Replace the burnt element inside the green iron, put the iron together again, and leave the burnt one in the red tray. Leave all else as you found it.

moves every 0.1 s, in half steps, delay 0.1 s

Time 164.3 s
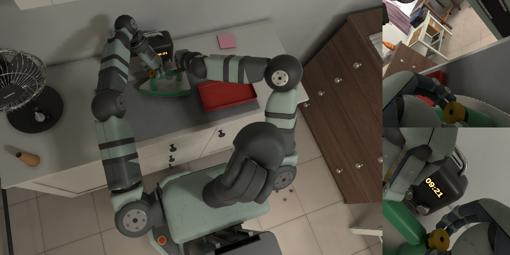C570 R511718384501600500472500596023t513521605i520557605m506556605r492534555e572637333 L484718377500600500413500549024t513479604i520443605m505443605r491466556e461666318

R501498497500486500500t500504499i499500500m500498499 L501498497500488500500i500504500
R501500497500454500500t501511498i499499499m499497498r500500499 L500498496500456500500t500495499i500501500m500501500r500500499
R501500497499422498500t501514497i499496499m499494498r500500497 L499498496500424500500t501489498i499503499m500502499r500500498
R501498497497404499500t500512497i499494498e577530533 L499496496500408500500t501485497i499505498m499504498r500500497
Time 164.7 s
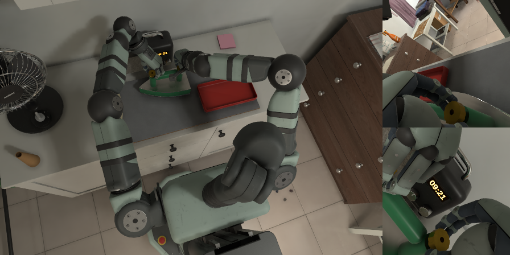C570 R511718384501600500451500587021t513522604i520557605m505555605r492534555e580638335 L484718377500600500404500529022t513479604i520444605m505445605r491466555e454659313

R499500498498400501500m500494498 L501498497500406500500t501488497m500505498
R499500498498400501500i499493498r500500498 L501498497500406500500t502487497i499507498m500507498r500500498e446468448
R501498497500400500500t500512497r500500498 L501496497500406500500r500500498
R499498498500400500500t499512497i500494499r500500498 L499496498501408502500r500500498
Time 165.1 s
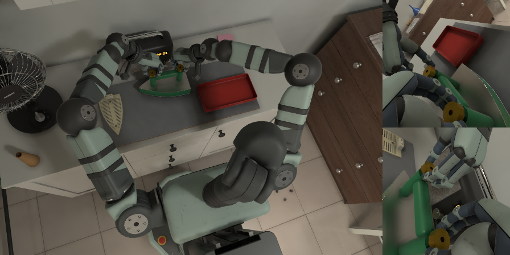C570 R510718384501600500405501533020t513522604i519556605m505554605r492534552e589645341 L484718377500600499408500461020t512478604i520445605m505445605r491466552e443650301

R501498497500400500500r500500498 L501496497501406502500r500500498
R501498497499402498500r500500498 L501498497502406499500
R501498497499400498500 L499498498502406499500r500499498e517478494
R500498496497400499500i499493498r500501498 L499498498500406500500
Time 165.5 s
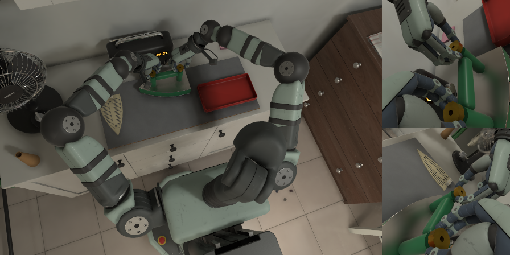C570 R510718385501600501408501461020t513523604i520556605m505555605r492534549e578652346 L483718377500600500453500412020t512477604i520445605m506445605r491466550e443644296

R500498496497408499500 L501498497500412500500
R503498497500442500500 L501498497500444500500m499507497r500499498
R503498497500478500500 L501498497500478500500
Rr500501499
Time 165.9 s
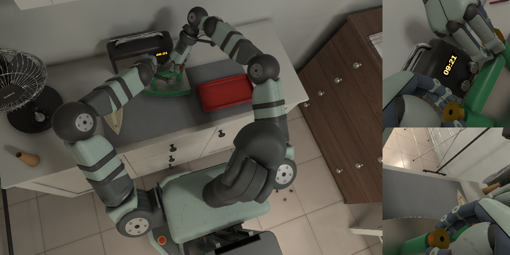C570 R511718384500600501441501419020t513523604i520556605m505555605r492535548e568659348 L483718377500600500502500400020t512477604i520444605m505445605r491465548e451641298

hold
Rt499509498i499495499m500495499 L499498498500502500500t502491498i499506499m500505498r500499500
R501498497500506500500t500503499i500498499m500498499 L499498498500506500500t501497500i500502500m500502500r500499500
R501498497500518500500t500499500i500501500m500501500r500499501 L501498497500516500500t499500500i500499500m500499500r500501500
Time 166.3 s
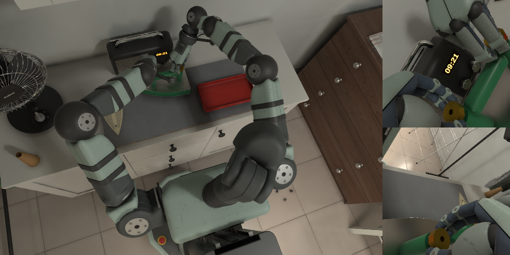C570 R511718384501600500441500419020t512523604i520556605m505555605r492536547e568659348 L483718377500600500502500400020t513477604i520444605m505445605r491464547e450641298

R501498497502552499500 L501498497500546500500t499500500r500501500
R501498497502588499500t500499500i500501500m500501500 L501498497500576500500t499500500i500499500m500499500
R501498497503604501500i500501500m500501500 L501498497502590499500t500501500i500499500m500499500
R503500497503606501500t501497500i500503500m500503500e574466481 L501498497502594499500t500503500i500497500m500497500
